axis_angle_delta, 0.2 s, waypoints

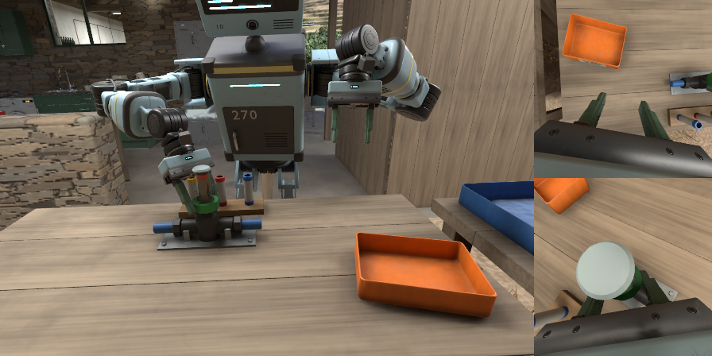R 621 -59 88, 36 45 -82, 78 -63 0, 58. L 543 269 221, 38 -5 -92, -14 -99 0, 58. Camera 1199 158 380, -92 -11 -36, -11 99 -3

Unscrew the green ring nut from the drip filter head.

right position: 0.2 0.1 0.4; rotation: 0.06 -0.03 1.00 15.0; gripper: 4.4
left position: 0.0 0.0 -0.1; rotation: 0.08 0.99 0.08 0.1
